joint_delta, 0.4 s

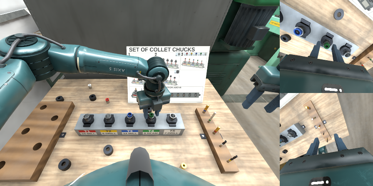R joints 108 82 -91 122 -79 103 -125, 341 -358 231, 0 -1 -100, -25 -97 1, 50. L joints 96 6 -102 94 -84 78 -79, 398 -47 111, -1 0 -100, 27 -96 0, 38. Torso joints 435. Base. Head 0 44. Camera 112 0 507, 72 0 -69, 0 -100 0

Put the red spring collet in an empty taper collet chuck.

L518571513500517524429500 B500500500
